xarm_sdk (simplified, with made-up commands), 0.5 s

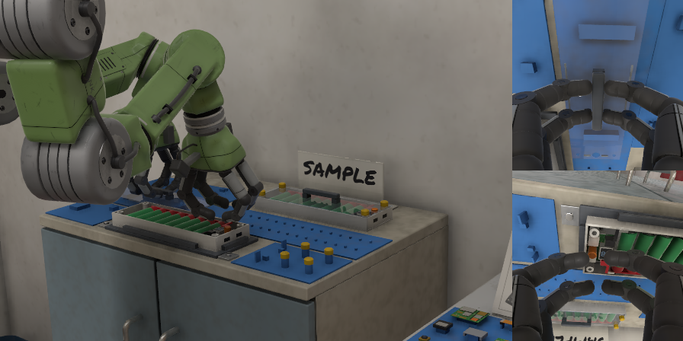R 407 -105 46, 24 3 -97, -14 99 -1, 14, tips 18 -16 130, 18 14 130, -18 12 130, -18 -12 130. L 509 156 13, 0 0 -100, 100 -1 0, 10, tips 18 13 130, 18 -13 131, -18 -12 131, -18 13 131. Base. Camera -505 -939 427, 74 63 -24, 64 -77 -4
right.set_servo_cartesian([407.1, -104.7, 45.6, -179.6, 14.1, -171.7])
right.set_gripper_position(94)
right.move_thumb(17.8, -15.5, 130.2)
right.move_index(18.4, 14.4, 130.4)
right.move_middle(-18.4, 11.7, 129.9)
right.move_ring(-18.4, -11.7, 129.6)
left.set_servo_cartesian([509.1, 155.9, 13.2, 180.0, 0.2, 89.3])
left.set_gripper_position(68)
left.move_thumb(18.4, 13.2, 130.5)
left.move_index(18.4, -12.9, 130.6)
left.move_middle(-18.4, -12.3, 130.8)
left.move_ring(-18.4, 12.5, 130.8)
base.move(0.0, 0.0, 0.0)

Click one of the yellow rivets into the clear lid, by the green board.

right.set_servo_cartesian([420.1, -184.2, 46.2, -179.4, 11.1, -117.3])
right.set_gripper_position(93)
right.move_thumb(18.8, -15.0, 130.2)
right.move_index(18.4, 15.2, 130.4)
right.move_middle(-18.4, 14.1, 130.0)
right.move_ring(-18.4, -14.1, 129.6)
left.set_servo_cartesian([491.9, 128.9, 49.7, 180.0, 0.1, 89.3])
left.set_gripper_position(0)
left.move_thumb(18.4, 0.2, 122.5)
left.move_index(18.4, 6.1, 118.3)
left.move_middle(-18.4, 4.7, 118.6)
left.move_ring(-18.4, -7.5, 117.7)
base.move(0.2, 0.0, 0.0)
